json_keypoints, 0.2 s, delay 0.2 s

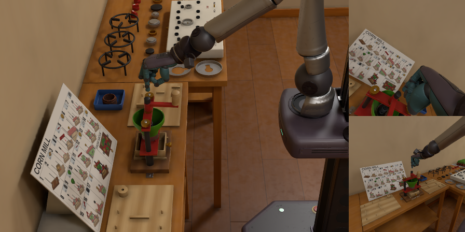R 578 23 281, 32 8 -94, 95 -3 32, 0, tips 21 45 81, 17 47 124, 6 43 75, -10 40 66, -22 38 60. Base. Camera 390 1398 1279, 6 -78 -63, -100 -4 -5
{"arm": {"points": [539.8, 13.7, 394.2, 568.9, 23.2, 277.7, 587.9, 22.5, 284.1], "thumb": [21.3, 44.6, 80.6], "index": [17.4, 47.5, 124.4], "middle": [6.4, 43.3, 74.6], "ring": [-9.9, 40.1, 66.1], "little": [-22.4, 38.3, 60.1]}, "base": [0.0, 0.0, 0.000]}

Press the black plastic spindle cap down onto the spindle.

{"arm": {"points": [537.9, 6.8, 416.8, 566.3, 16.7, 300.2, 585.3, 16.1, 306.5], "thumb": [21.9, 45.0, 80.8], "index": [17.4, 47.9, 124.9], "middle": [6.6, 43.2, 74.6], "ring": [-9.8, 40.3, 66.8], "little": [-22.4, 38.3, 60.0]}, "base": [-0.3, -0.1, 0.000]}
